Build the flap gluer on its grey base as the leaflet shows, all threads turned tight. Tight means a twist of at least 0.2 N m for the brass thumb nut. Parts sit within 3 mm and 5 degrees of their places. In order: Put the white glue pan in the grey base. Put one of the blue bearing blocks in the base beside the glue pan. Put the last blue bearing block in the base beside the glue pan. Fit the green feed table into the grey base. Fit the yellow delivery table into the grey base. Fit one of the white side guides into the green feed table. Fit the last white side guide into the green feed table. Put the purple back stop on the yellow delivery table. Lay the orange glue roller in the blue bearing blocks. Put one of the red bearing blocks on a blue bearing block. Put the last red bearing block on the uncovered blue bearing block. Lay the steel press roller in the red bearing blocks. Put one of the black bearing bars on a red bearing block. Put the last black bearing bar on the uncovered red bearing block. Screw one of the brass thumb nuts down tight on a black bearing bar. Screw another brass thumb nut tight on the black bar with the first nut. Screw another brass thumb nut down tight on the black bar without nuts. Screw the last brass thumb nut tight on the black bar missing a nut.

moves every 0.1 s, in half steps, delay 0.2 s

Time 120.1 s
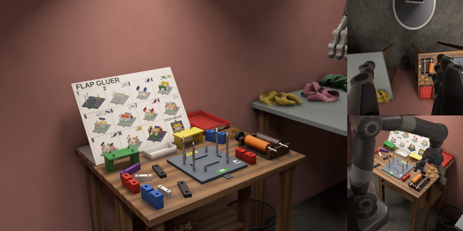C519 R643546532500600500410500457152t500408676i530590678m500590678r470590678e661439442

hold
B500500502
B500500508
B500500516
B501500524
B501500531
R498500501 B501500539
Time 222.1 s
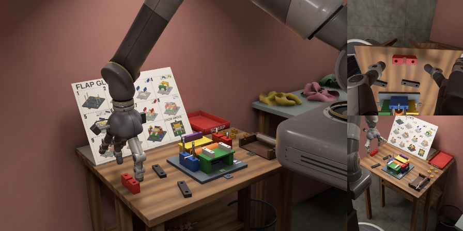C519 R461617490499600502445498584103t500436676i530624658m500562678r470623659e523477457

hold
R503508501t500505500m500495500r500502498
R503518501
R503526501
R501530502t500499500i500501499m500498500
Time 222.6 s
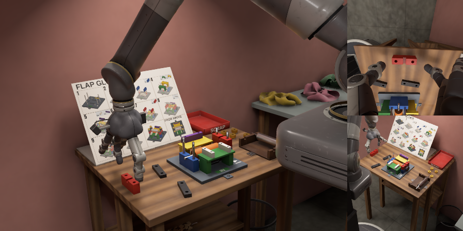C519 R462619491499600502445498584098t500438676i530624658m500559678r470622659e522478457

R500530500t500504500i500499500m500491500r500501499
R500524500t500498500i500501499m500498500r500503497
R502518499t500505500i500501499m500492500r500502498
R500512500t500501499i500505496m500504500r500505496
R502508499
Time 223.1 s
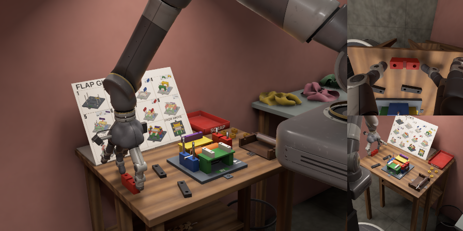C519 R462626491499600502445498584089t500440676i530620661m500553678r470621661e520483459

Rt500499500
Rt500499500r500501499
hold
Rt500504500m500496500
Rt500505500m500495500
Rt500505500m500495500
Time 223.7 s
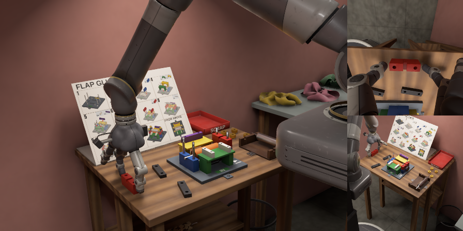C519 R462628491499600502445498584091t500442676i530625657m500556678r470625657e519483459

Rt500505500m500495500
Rt500505500m500495500
Rt500505500m500495500
Rt500499500m500499500
Rt500505499i500498502m500492499r500498502
Rt500511499i500494505m500483498r500494505
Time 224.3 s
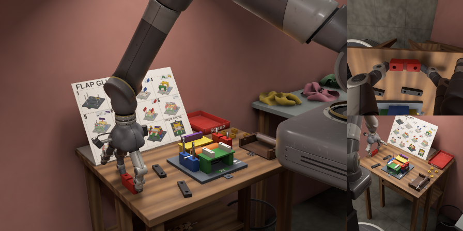C519 R462627491499600502445498584078t500448676i530625657m500549678r470625657e519483459

Rt500516498i500493506m500476496r500493506
R501498502i500493506r500492506
R510490506t500517498i500492506m500476496r500492506
R522480511i500492506r500492506
R537466521i500492506r500492505
R548454529i500492505r500492505
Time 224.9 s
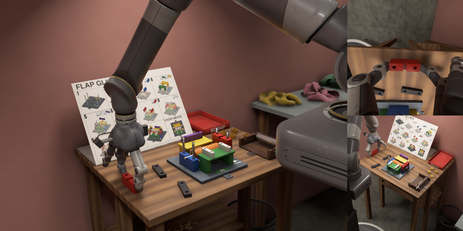C519 R464626492499600502445498584074t500449676i530614666m500547678r470614666e521481459

R563442536i500495503r500492505
R575432541r500492505
R582430546i500496502
R585430547
R586432549i500495503
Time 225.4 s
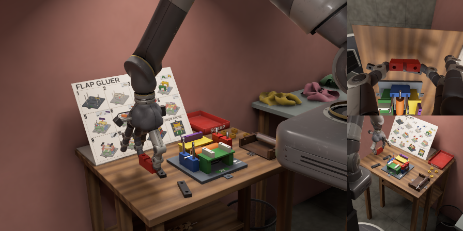C519 R480611501498600502445497583074t500449676i530606671m500547678r470602674e537466462

R585438547i500495502
R579456544
R566476537
R540502524i500496502
R516520509
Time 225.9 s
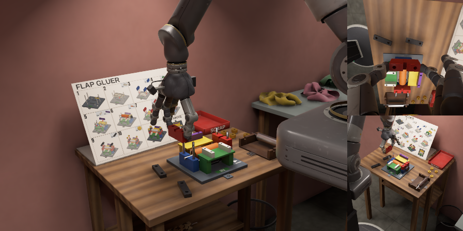C519 R503596514498600502445497583074t500450676i530598675m500547678r470600675e554456463

R504516503
R501506502
hold
hold
hold
